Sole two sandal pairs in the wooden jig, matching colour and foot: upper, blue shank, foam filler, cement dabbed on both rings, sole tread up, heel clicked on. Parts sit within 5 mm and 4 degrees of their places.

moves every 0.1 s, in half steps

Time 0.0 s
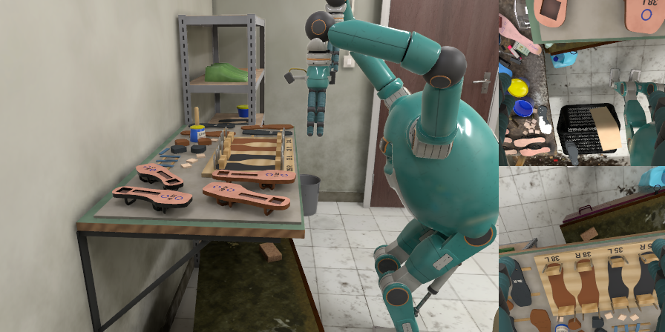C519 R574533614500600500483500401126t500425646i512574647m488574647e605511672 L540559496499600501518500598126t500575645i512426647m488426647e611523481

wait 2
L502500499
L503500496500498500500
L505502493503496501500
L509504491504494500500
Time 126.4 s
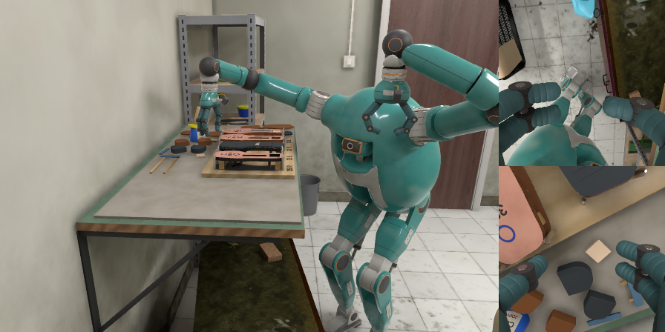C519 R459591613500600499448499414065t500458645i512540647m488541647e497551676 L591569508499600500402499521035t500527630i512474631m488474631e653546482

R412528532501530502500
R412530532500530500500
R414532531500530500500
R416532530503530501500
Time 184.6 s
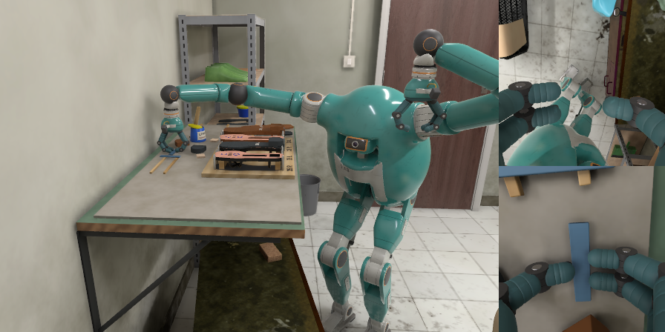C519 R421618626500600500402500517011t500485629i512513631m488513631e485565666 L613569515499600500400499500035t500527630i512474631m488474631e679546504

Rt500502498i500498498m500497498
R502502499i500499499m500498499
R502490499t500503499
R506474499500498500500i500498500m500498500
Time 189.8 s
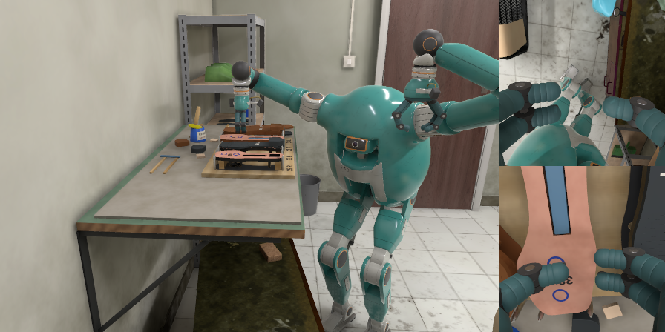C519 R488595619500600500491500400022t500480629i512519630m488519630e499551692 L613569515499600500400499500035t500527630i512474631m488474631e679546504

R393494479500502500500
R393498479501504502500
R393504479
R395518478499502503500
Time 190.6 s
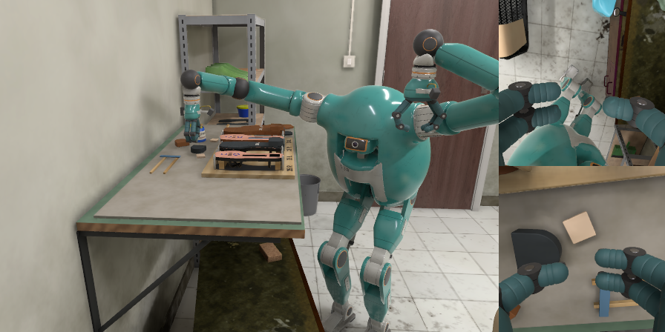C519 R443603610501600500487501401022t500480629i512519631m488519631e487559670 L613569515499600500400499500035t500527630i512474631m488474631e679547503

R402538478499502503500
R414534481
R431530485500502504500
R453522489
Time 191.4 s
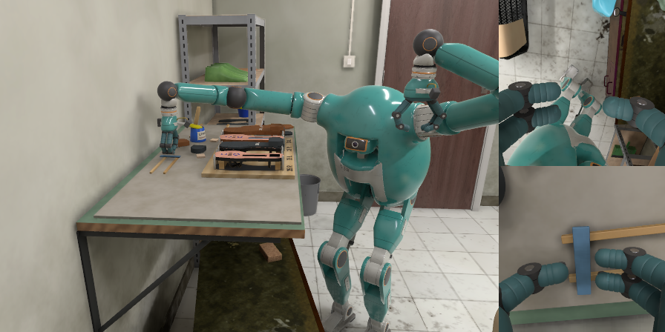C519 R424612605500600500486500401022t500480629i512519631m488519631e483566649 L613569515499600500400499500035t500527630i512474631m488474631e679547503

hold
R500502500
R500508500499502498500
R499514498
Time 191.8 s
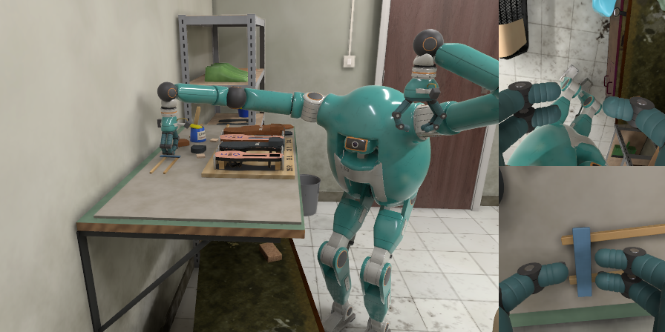C519 R424613605500600500485500401022t500480629i512519631m488519631e483566649 L613569515499600500400499500035t500527630i512474631m488474631e679547503

R499518498
R499516498
R500510500
hold
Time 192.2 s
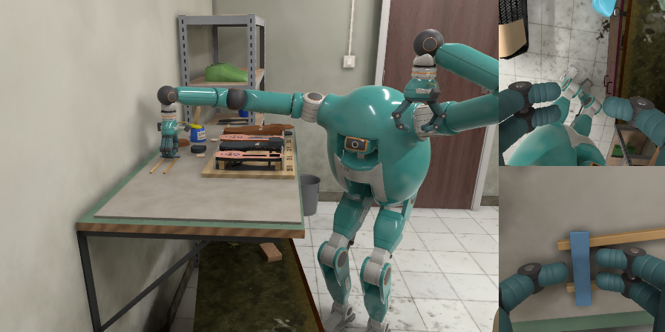C519 R424616605500600500485500401022t500480629i512519631m488519631e483567650 L613569515499600500400499500035t500527630i512474631m488474631e679547503

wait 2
Rt500506500i500495500m500495500
R498502501
Ri500495500m500495500
Rt500503500i500495500m500495500
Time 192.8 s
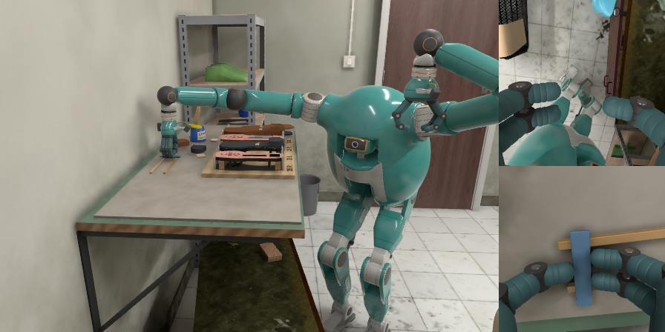C519 R423616605500600500485500401013t500485629i512515631m488515631e483567650 L613569515499600500400499500035t500527630i512474631m488474631e679547503

Ri500495500m500495500
Rt500498500i500499500m500498500
Rt500500498i500499499
Rt500502498m500499499
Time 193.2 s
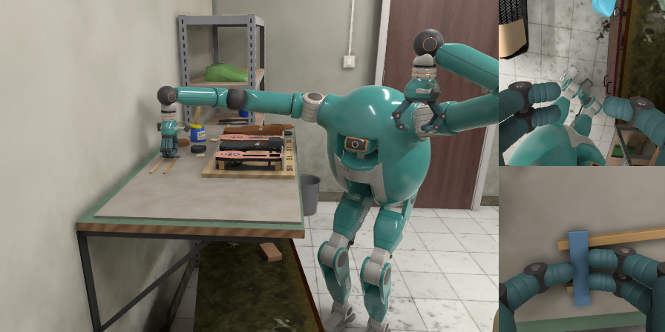C519 R423616605500600500485500401010t500484629i512512630m488512631e483567649 L613569515499600500400499500035t500527630i512474631m488474631e679547503

Ri500499499m500499499
R500498500t500504499i500497499m500497499
R502486499m500497498
R509472495t500505498i500496498m500496498
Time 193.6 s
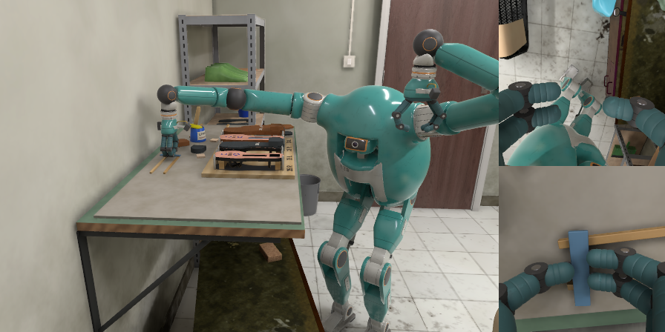C519 R424614605500600500485500401010t500485630i512512630m488512630e483567649 L613569515499600500400499500035t500527630i512474631m488474631e679547503

R533458485t500506497i500495498m500495498
R557452471
R576454461500498500500e504478528
R588460457e503480521
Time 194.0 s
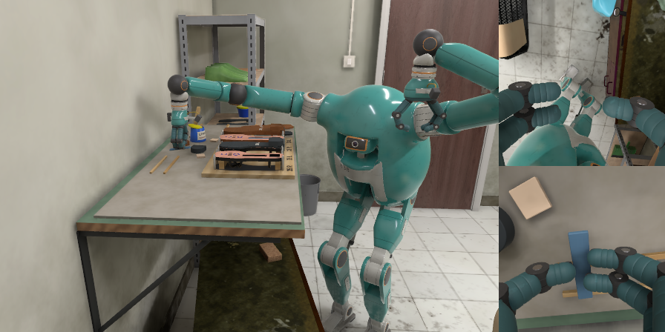C519 R437604598500600500486500401007t500486629i512513631m488508629e484563654 L613569515499600500400499500035t500527630i512474631m488474631e679546504

R591462453501498497500i500493496e506480511
R591466453501498497500
R592464452499496498500
R592466452
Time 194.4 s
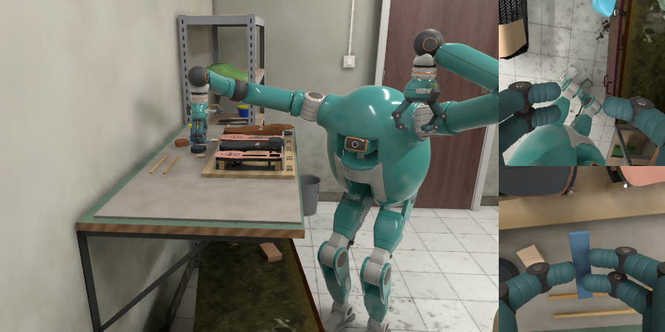C519 R457596588500600500488500401007t500486629i512513632m488507629e484560655 L613569515499600500400499500035t500527630i512474631m488474631e679547503

R595478453
R596488450499498498500
R598498449501496497500
R598502449e502494462
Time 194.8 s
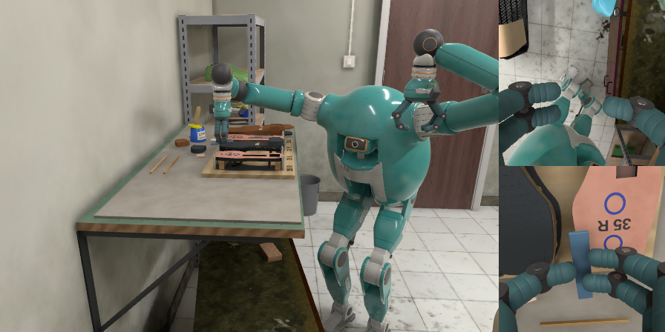C519 R479594577501600500490500401007t500486629i512513632m488507629e484559649 L613569515499600500400499500035t500527630i512474631m488474631e679546503

R596506450500498500500
R594508451500498500500
R591514453499498498500
R580518459499498498500
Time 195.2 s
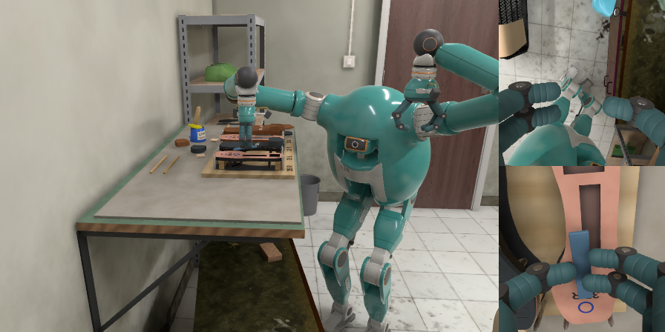C519 R499596567500600500491500400007t500486629i512513632m488507629e485559639 L613569515499600500400499500035t500527630i512474631m488474631e679547503

R554522473
R526522486
R509516495
hold
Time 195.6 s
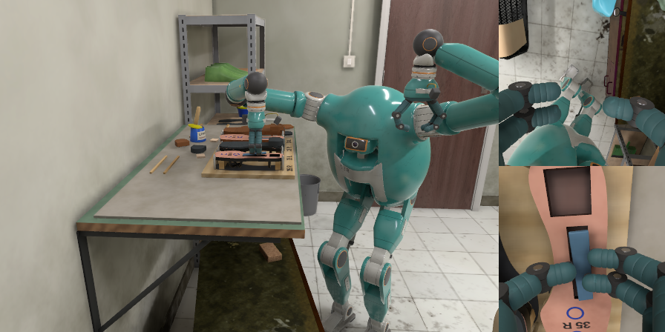C519 R504600564501600500491500400007t500486629i512513632m488507629e486561634 L613569515499600500400499500035t500527630i512474631m488474631e679547503

hold
hold
R498502501
R496504505500504500500
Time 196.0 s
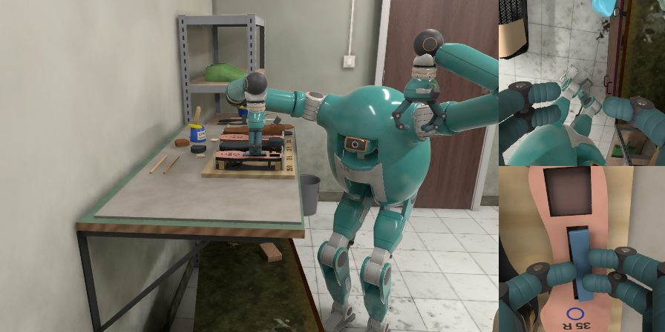C519 R504600564501600500491500400003t500488628i512510630m488507629e486561635 L613569515499600500400499500035t500527630i512474631m488474631e679547503

R494508506500506500500
R497510504t500503500i500498500m500498500
R500510500500502500500t500500503i500501503m500500502
R500508500t500502503i500498503m500497502
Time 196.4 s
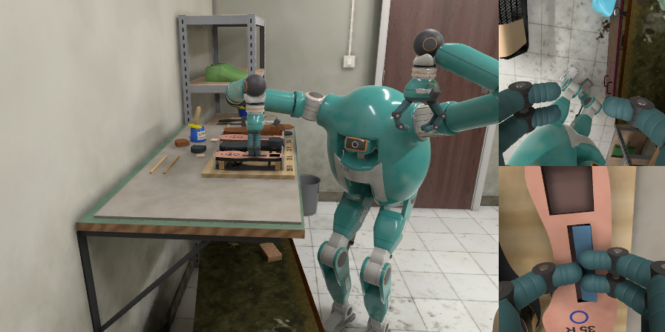C519 R504602565501600500488500401000t500491629i512506629m488506629e485562636 L613569515499600500400499500035t500527630i512474631m488474631e679547503

R500504500t500503502
R500500500500500500500t500501500i500501501m500501501
Rt500503498i500498499m500498499
Rt500505497i500496498m500496498
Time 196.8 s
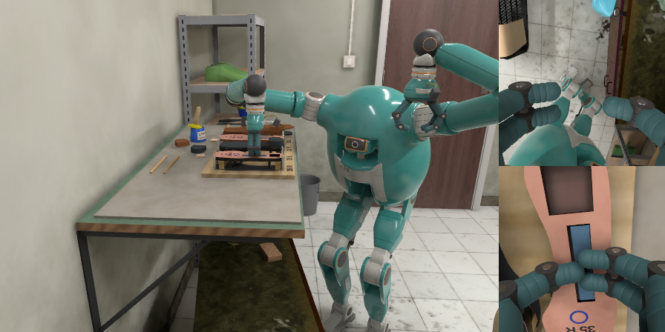C519 R504602565501600500488500401000t500494629i512505630m488505630e485562636 L613569515499600500400499500035t500527630i512474631m488474631e679547503

Rt500505497
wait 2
Rt500501499i500499499m500499499
R500498500t500494500i500506500m500507500
R500490500t500487501i500513501m500514501
R500478500t500486502i500514501m500514501
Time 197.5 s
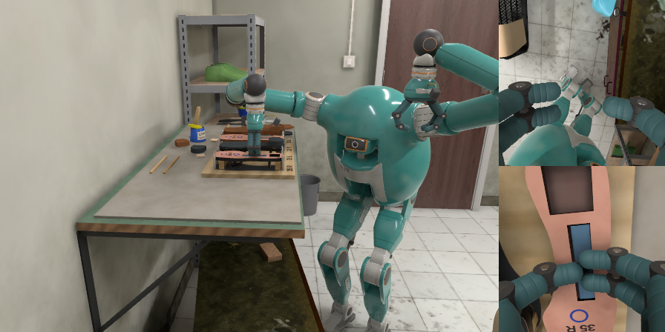C519 R504601565501600500488500401002t500489628i512508630m488509630e485561636 L613569515499600500400499500035t500527630i512474631m488474631e679547503

R500470500t500490501m500510501e505478497
R500466500e506472499
R500476500e505476502
R500490500i500501500
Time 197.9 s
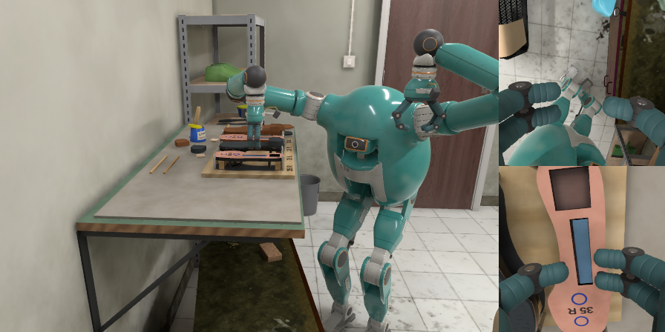C519 R504595565501600500488500401022t500480629i512518630m488519631e486556636 L613569515499600500400499500035t500527630i512474631m488474631e679547503

Ri500501500
hold
hold
Rt500498503i500503503m500503503
Rt500486512i500515512m500515512
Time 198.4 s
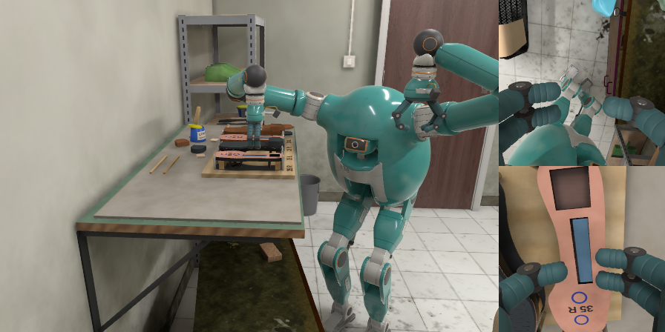C519 R504594565501600500488500401026t500478631i512521633m488521633e486556636 L613569515499600500400499500035t500527630i512474631m488474631e679547503

Rt500466517i500535517m500535517
Rt500454512i500545512m500545512
Rt500465505i500538504m500538504
Rt500478499
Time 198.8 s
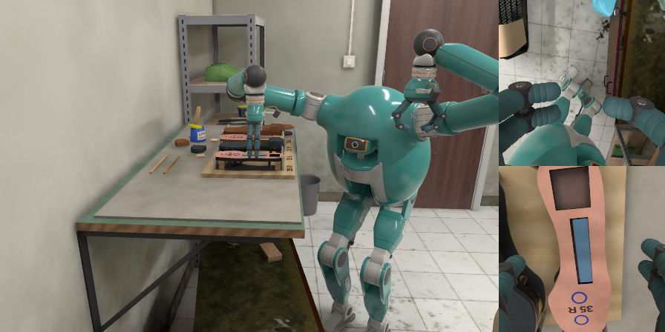C519 R504594565501600500488500401119t500432647i512568648m488568648e486556636 L613569515499600500400499500035t500527630i512474631m488474631e679547503

Rt500490498i500510498m500510498
Ri500503499m500503499
Rt500499499i500500499m500501499
R496498505500502500500t500509500i500491500m500491500
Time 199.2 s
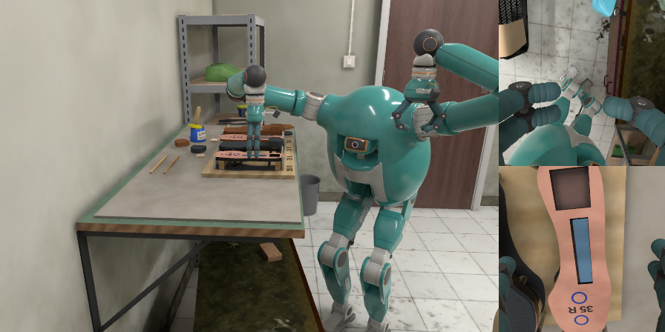C519 R504594565501600500488500401126t500426646i512572647m488573647e486556636 L613569515499600500400499500035t500527630i512474631m488474631e679547503

R489496508500508500500t500512500i500488500m500488500
R477490520500516500500t500511500i500488500m500489500
R463484532500524500500t500508499i500489499m500490499
R449482544500532500500t500506500i500489500m500489500
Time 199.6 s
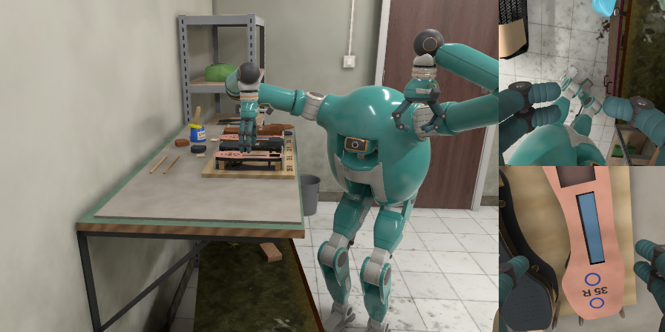C519 R497592570500600500474500403099t500440646i512556646m488557647e486555640 L613569515499600500400499500035t500527630i512474631m488474631e679547503

R439486551500540500500t500505500i500488500m500489500
R435490556500542500500t500506500i500487500m500488500
R436494558500542500500t500507500i500488500m500489500
R436496558500544500500t500508500i500488500m500489500e504492557
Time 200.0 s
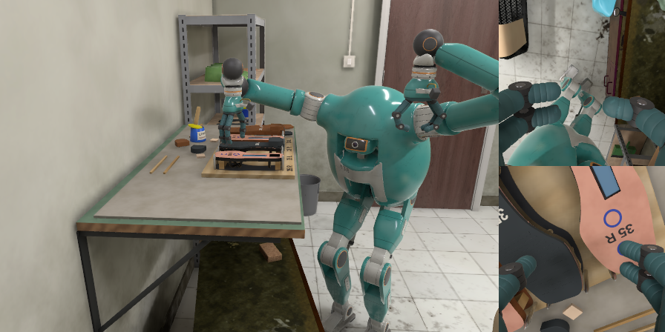C519 R483590582501600499445500416078t500448646i512542647m488544647e485555653 L613569515499600500400499500035t500527630i512474631m488474631e679547503

R435498556502544499500t500509500i500488500m500488500
R435498556500544500500t500509500i500488500m500488500
R435500556501544502500t500509500i500495500m500489500
R435504556501542502500t500509500i500495500m500495500
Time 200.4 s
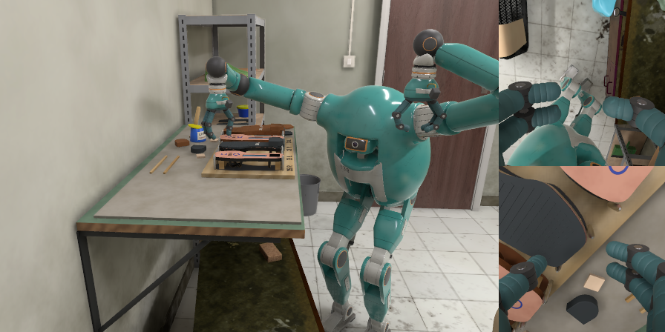C519 R469590595500600499421500439055t500459646i512531647m488530647e487554663 L613569515499600500400499500035t500527630i512474631m488474631e679547503

R435512556500542500500t500511500m500496500
R439530551500540500500t500512500i500497500
R445554546500536500500t500508498i500493498m500491498
R453564539501530502500t500503500i500499500m500499500
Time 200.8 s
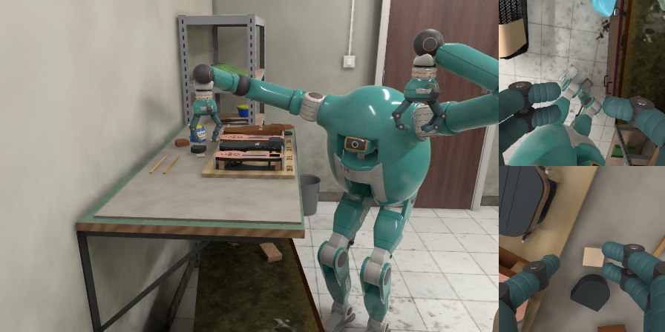C519 R456598605501600499406500465038t500471645i512525646m488525646e488556671 L613569515499600500400499500035t500527630i512474631m488474631e679547503

R462562534501526502500t500507498i500495499m500495499
R472548524500518500500t500501501i500502501m500503501
R483532514500510500500
R492518507500504500500t500498501
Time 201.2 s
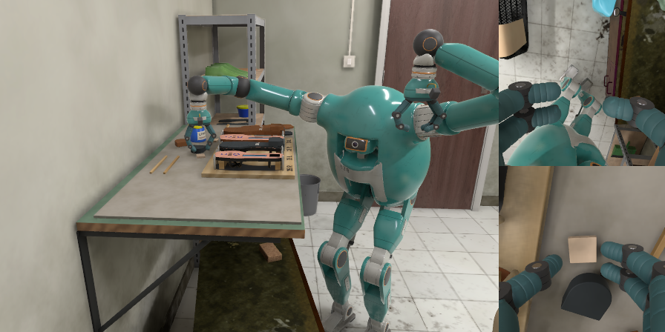C519 R451608610501600500403500476037t500472646i512526647m488526647e488558674 L613569515499600500400499500035t500527630i512474631m488474631e679547503

hold
hold
R500502500
R500510500501502502500
R499518498
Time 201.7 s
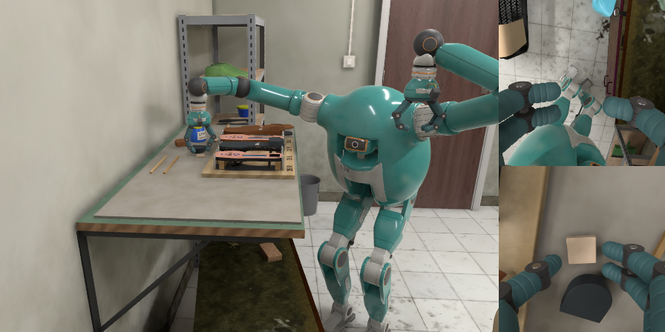C519 R451609610500600500403500477038t500472646i512527647m488527647e488559675 L613569515499600500400499500035t500527630i512474631m488474631e679547503

R501522497
R502522499
R500514500
hold
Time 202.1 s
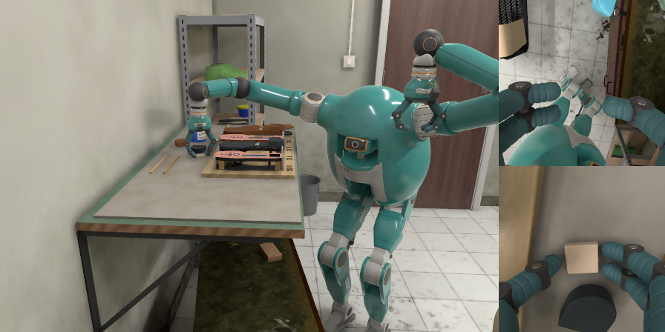C519 R451613610500600500403500477038t500472646i512527647m488527647e488560675 L613569515499600500400499500035t500527630i512474631m488474631e679547503

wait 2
Rt500506500i500495500m500494500
R500502500499498498500
Ri500495500
Ri500499500
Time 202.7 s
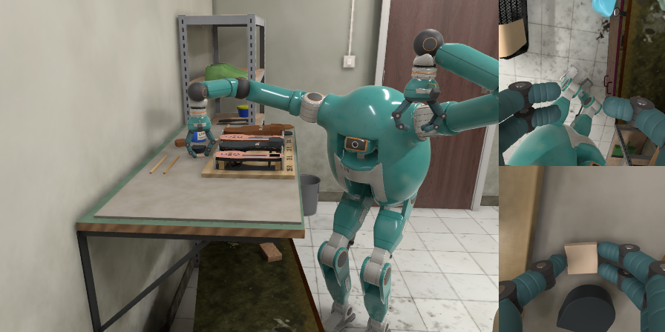C519 R450613610500600500403500476029t500477646i512523647m488524647e488560675 L613569515499600500400499500035t500527630i512474631m488474631e679547503

Ri500499499m500497499
Rt500501499
Ri500499500
hold
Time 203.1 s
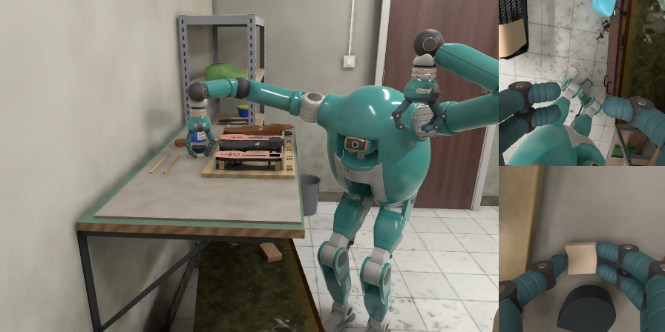C519 R451613610501600500403500476027t500478645i512522646m488522646e488560675 L613569515499600500400499500035t500527630i512474631m488474631e679547503

Rt500501500
hold
hold
hold
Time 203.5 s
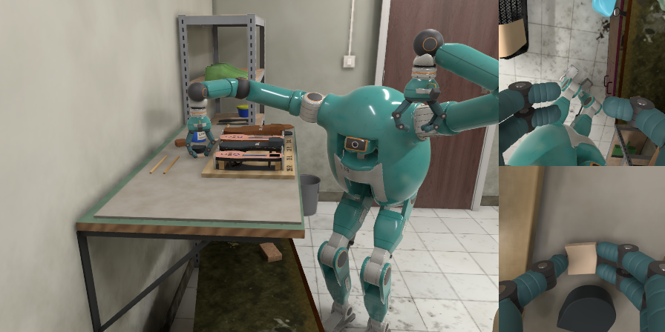C519 R451613610501600500403500476027t500478645i512522647m488521646e488560675 L613569515499600500400499500035t500527630i512474631m488474631e679547503

hold
R500498500
R502486499
R505468497500498500500
R518446488500490500500e502480492
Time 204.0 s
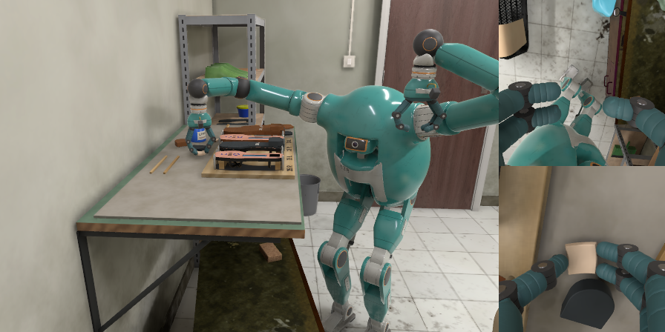C519 R452608610501600500403501475026t500478645i512522647m488521646e488559675 L613569515499600500400499500035t500527630i512474631m488474631e679547503

R533428477500482500500e501476486
R545422469500476500500e498484480
R553428464500472500500
R563448457500468500500
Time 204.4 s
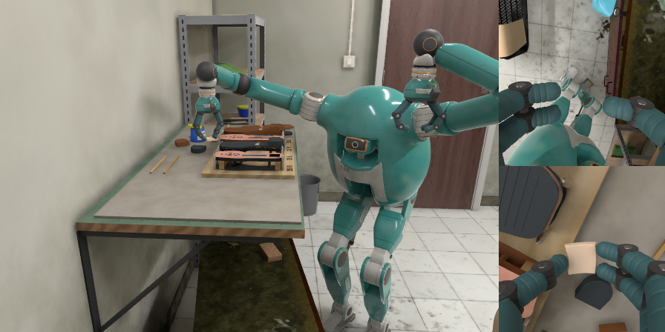C519 R462592602500600499410500457026t500478645i512522647m488521646e488555671 L613569515499600500400499500035t500527630i512474631m488474631e679547503

R570470453502464499500
R573488451502462499500
R575496450500460500500
R575500450500460500500
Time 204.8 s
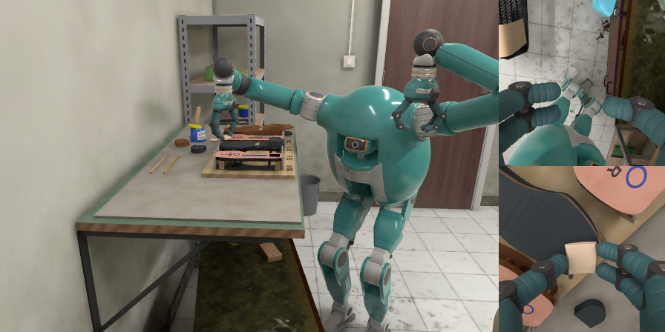C519 R478590592500600500426500432026t500478645i512522647m488521646e487554664 L613569515499600500400499500035t500527630i512474631m488474631e679547503

R574502448499460498500e495496457
R574504448499462498500e497494452
R575504450500462500500
R575502450500460500500
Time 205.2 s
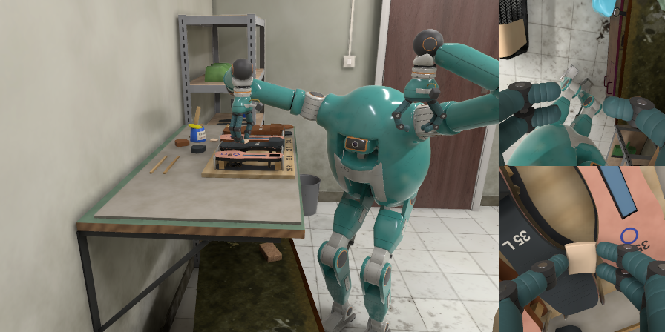C519 R495591581500600500449500414026t500478645i512522647m488521646e486554653 L613569515499600500400499500035t500527630i512474631m488474631e679547503

R575502450499460498500
R574504448499460498500
R574504448500462500500
R573504451500464500500e513492432
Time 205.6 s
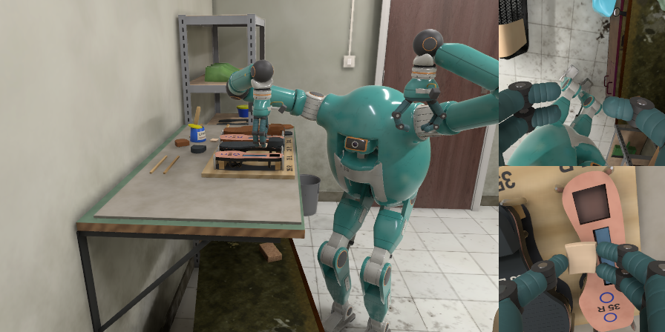C519 R511591570500600500477500403026t500478645i512522647m488521646e486554639 L613569515499600500400499500035t500527630i512474631m488474631e679547503

R566510457500466500500
R544520472500476500500
R521526484499488498500
R506518494
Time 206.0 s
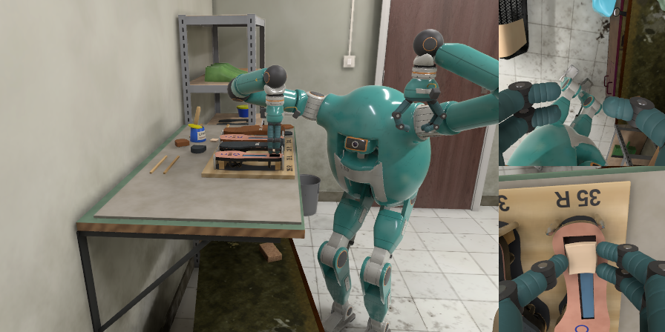C519 R519595564500600500492500400026t500478645i512522647m488521646e488555630 L613569515499600500400499500035t500527630i512474631m488474631e679547503

hold
R500500500500500500500
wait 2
R499502503
R502506504
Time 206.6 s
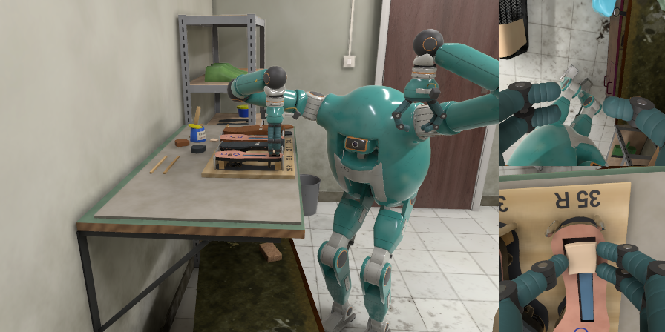C519 R519596564500600500492500400026t500478645i512522647m488521646e488555630 L613569515499600500400499500035t500527630i512474631m488474631e679547503

R501510502
R500510500
R500510500
R500510500
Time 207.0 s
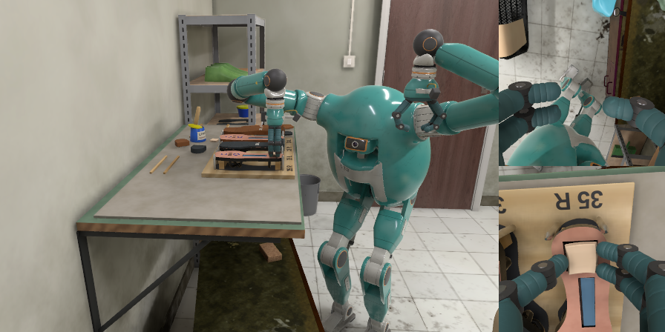C519 R520598564500600500492500400026t500478645i512522646m488521646e488556630 L613569515499600500400499500035t500527630i512474631m488474631e679547503

R500500500
hold
hold
hold
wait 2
